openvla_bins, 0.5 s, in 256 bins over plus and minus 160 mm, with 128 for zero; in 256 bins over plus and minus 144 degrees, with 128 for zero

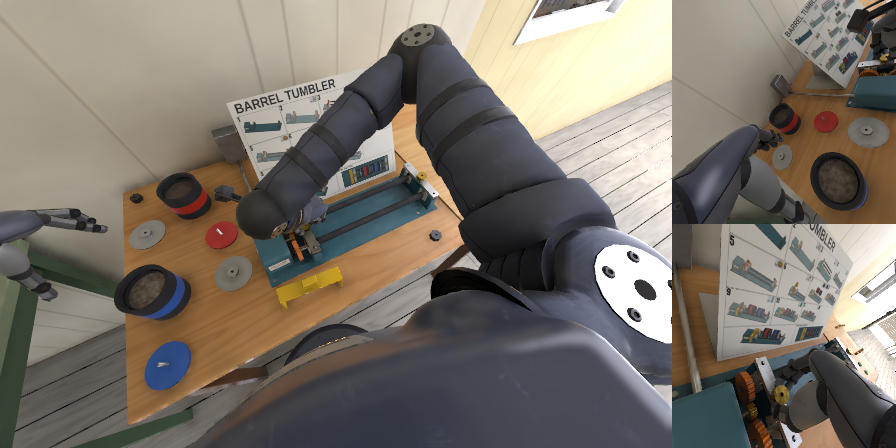R -77 1 545, -1 52 86, 43 -77 47, 19, tips 14 28 124, 24 62 125, 6 62 125, -10 42 56, -22 42 51. L -434 57 371, 0 52 85, -8 85 -52, 96, tips 15 12 123, 21 -106 124, 4 -106 125, -13 -107 122, -28 -104 102. Base. Camera 1386, 0 -52 -85

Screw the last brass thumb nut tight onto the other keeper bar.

127 128 128 128 128 129 39 125 114 132 128 135 130 128 136 130 128 127 128 128 128 128 128 128 128 128 128 128 255 128 128 128 128 128 128 128 128 128 128 128 128 128 128 128 128 128 128
